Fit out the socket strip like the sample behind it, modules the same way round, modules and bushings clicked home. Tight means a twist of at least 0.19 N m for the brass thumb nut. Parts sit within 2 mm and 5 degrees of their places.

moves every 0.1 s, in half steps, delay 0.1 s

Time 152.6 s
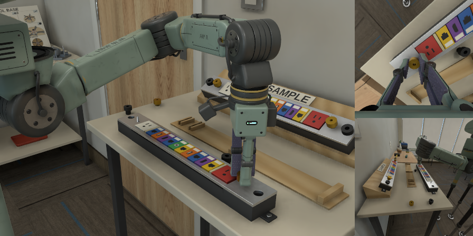C524 R528597398500600500524500597022e490549479

R500500500500624500500e504516501
R500500500500626500500e498498502
R500500502500626500500e500504502
R500500502500622500500e498502502
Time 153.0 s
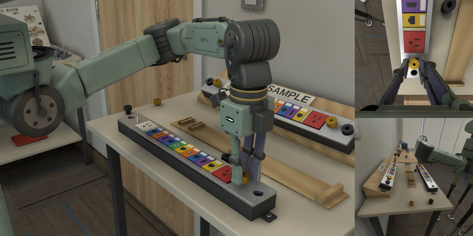C524 R528597398500600500586500551022e491551479

R500500502500624500500e498496500
R502500502500624500500e500506502
R502500502500624500500e498494500
R502500502500622500500e498496500
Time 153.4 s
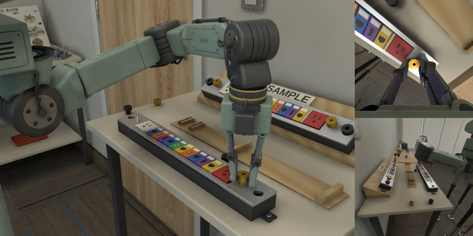C524 R528597399500600500594500465022e491552480

R502500502500622500500e502508500
R502500502500624500500e500498500
R504500501500626500500e500498500
R504500501500624500500e500494498
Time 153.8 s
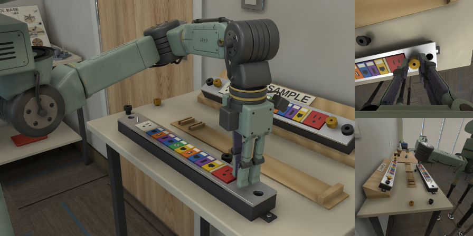C524 R528597399500600500531500405022e491552480

R504500499500624500500e500494498
R504500499500624498500
R504500499500626498500e508524498
R504500499500618500500
